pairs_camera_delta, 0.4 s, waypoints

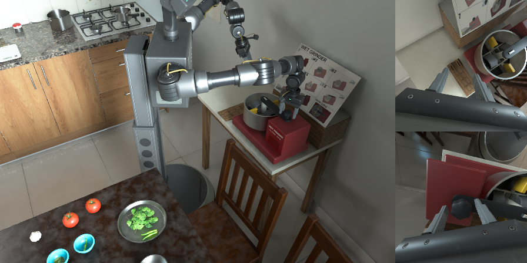R 461 -92 1677, 1 74 67, -81 -39 44, 62. L 302 -399 1904, 41 75 52, -27 65 -71, 56. Base. Camera 1314, -1 -74 -67

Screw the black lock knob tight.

R: position x=-10 y=-44 z=-55 rotation rx=+0.7 ry=+3.3 rz=-3.7
